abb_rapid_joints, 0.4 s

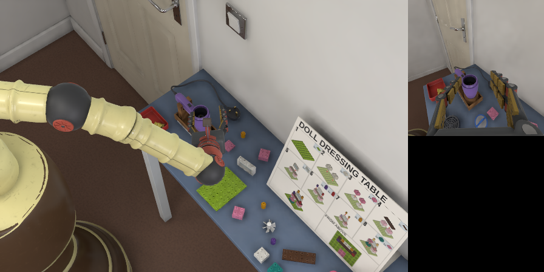R joints 62 24 63 50 68 77 42, 538 -409 969, 74 52 -42, 59 -81 3, 76. Torso joints 252. Base. Camera -242 -983 2392, 42 32 -85, 54 -84 -5
MoveAbsJ [61.6,23.7,63.1,50.0,68.3,76.7,42.3], vmax, fine, tool0;
g_MoveTo 76.4;
Set_torso [251.6];
Set_base [0.0,0.0,0.0];

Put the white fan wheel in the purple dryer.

MoveAbsJ [65.3,28.3,53.6,44.1,48.5,72.8,48.7], vmax, fine, tool0;
g_MoveTo 40.1;
Set_base [-0.1,0.3,0.0];
